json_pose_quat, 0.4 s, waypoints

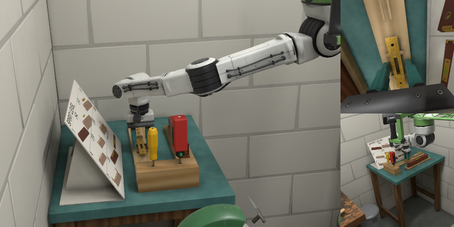R 797 -371 834, 0 0 -100, 98 -22 0, 38. Base. Camera 1261 1165 1549, -33 -88 -35, -93 36 -3
{"arm": {"position": [0.797, -0.371, 0.834], "rotation": [0.000, 0.780, 0.626, -0.001], "gripper": 0.038}, "base": [0.000, 0.000, 0.000]}

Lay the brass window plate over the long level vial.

{"arm": {"rotation": [0.001, 0.780, 0.626, 0.000], "gripper": 0.019}}
